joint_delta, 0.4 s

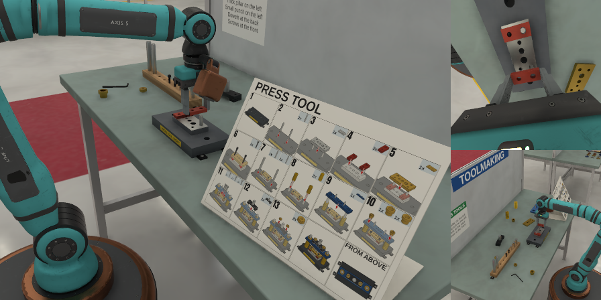R joints 35 -18 115 0 83 78, 395 -235 972, 0 0 -100, 92 -40 0, 56. Base. Camera -460 -871 1418, 74 47 -48, 54 -84 3

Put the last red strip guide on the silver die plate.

R503499506500493494489 B500500500
